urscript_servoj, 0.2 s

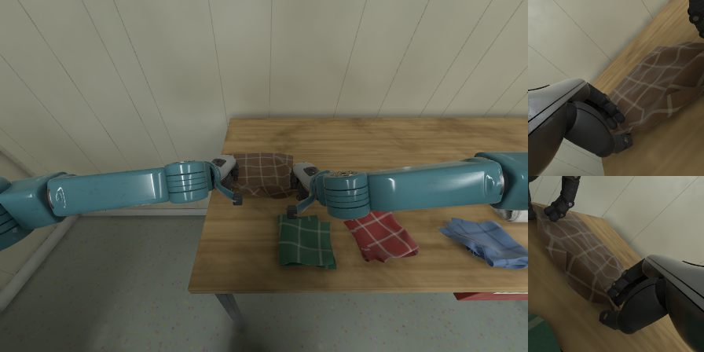R joints 104 38 -106 123 -154 71 -87, 557 -94 823, 25 4 -97, 95 17 25, 20, tips 15 29 124, 22 64 126, 4 65 125. L joints 89 38 -89 116 25 -72 78, 589 93 822, 25 -5 -97, -95 16 -26, 20, tips 15 -29 125, 21 -64 125, 4 -64 125. Torso joints 172. Base. Head 0 45. Camera 211 0 1226, 71 0 -71, 0 -100 0
servoj([1.8114, 0.6556, -1.8541, 2.1437, -2.6865, 1.2402, -1.5245]) # right
rq_move(201) # right
set_thumb([0.015, 0.029, 0.124]) # right
set_index([0.022, 0.064, 0.126]) # right
set_middle([0.004, 0.065, 0.125]) # right
servoj([1.5555, 0.6573, -1.5448, 2.0232, 0.4326, -1.2514, 1.3657]) # left
rq_move(202) # left
set_thumb([0.015, -0.029, 0.125]) # left
set_index([0.021, -0.064, 0.125]) # left
set_middle([0.004, -0.064, 0.125]) # left
set_torso([0.172])
set_base([0.000, 0.000, 0.0000])
set_head([-0.0004, 0.7844])

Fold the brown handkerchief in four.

servoj([1.8108, 0.6424, -1.8461, 2.1577, -2.6626, 1.2908, -1.4984]) # right
rq_move(193) # right
set_thumb([0.015, 0.027, 0.124]) # right
set_index([0.021, 0.066, 0.125]) # right
set_middle([0.004, 0.067, 0.125]) # right
servoj([1.5628, 0.6497, -1.5507, 2.0501, 0.4456, -1.3082, 1.3926]) # left
rq_move(193) # left
set_thumb([0.015, -0.027, 0.125]) # left
set_index([0.021, -0.066, 0.125]) # left
set_middle([0.004, -0.066, 0.125]) # left
set_base([0.000, 0.000, 0.0001])
